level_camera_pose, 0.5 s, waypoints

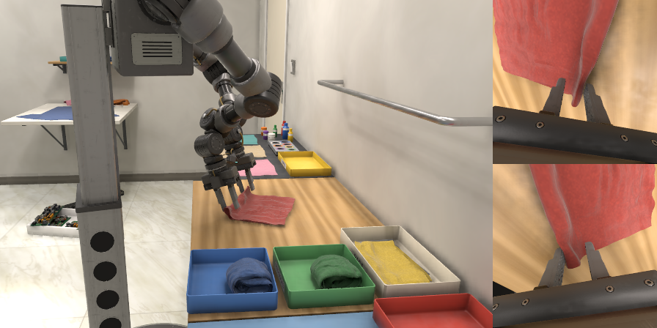R -47 498 1239, 32 94 -10, 90 -33 -29, 33. L 7 499 1416, 31 95 -10, -90 32 29, 30. Base. Camera 537, 0 28 96, 100 -1 0
R488625560532594490590467471033 L502625604531595490410532529030 B500500500

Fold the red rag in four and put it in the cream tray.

R494616558523597498597477488037 L499617604522597496403523512037
